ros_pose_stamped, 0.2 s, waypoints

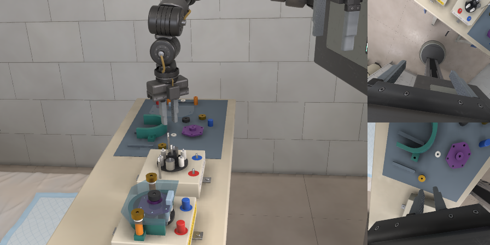R 544 -223 100, 1 0 -100, -95 -31 -1, 23. L 255 141 403, 0 0 -100, 0 -100 0, 110. Base. Camera 684 932 623, -14 -90 -42, -98 18 -4
right_pose: {position: {x: 0.5438, y: -0.2234, z: 0.0998}, orientation: {x: -0.809, y: 0.588, z: -0.003, w: 0.002}}
right_gripper: {position: 0.0226}
left_pose: {position: {x: 0.2554, y: 0.1413, z: 0.4031}, orientation: {x: 1.000, y: 0.000, z: 0.000, w: 0.000}}
left_gripper: {position: 0.1100}
base: {forward: 0.0000, left: 0.0000, turn_left: 0.000}

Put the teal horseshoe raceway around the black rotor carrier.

right_pose: {position: {x: 0.5442, y: -0.2567, z: 0.0887}, orientation: {x: -0.757, y: 0.653, z: -0.003, w: 0.002}}
left_pose: {position: {x: 0.2556, y: 0.1421, z: 0.4030}, orientation: {x: 1.000, y: 0.000, z: 0.000, w: 0.000}}
